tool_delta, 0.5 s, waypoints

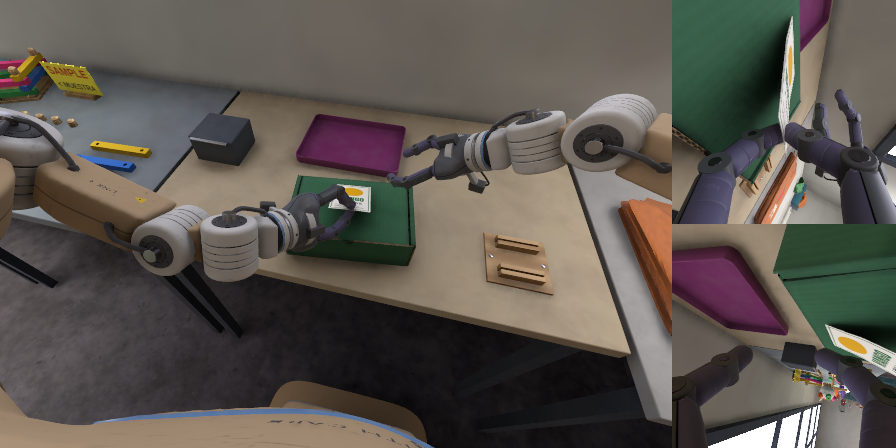R 130 392 446, -59 62 52, -53 19 -82, 50, tips 0 -34 146, 0 33 147. L 23 407 344, 65 44 62, 11 -87 49, 0, tips 0 7 145, 0 -5 145. Base. Head 13 52. Camera 525, 0 80 61, 100 0 0

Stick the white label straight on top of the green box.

R500500500500500500501t500500500i500499499 L500498501500500500501t500485492i500519490 B500500500
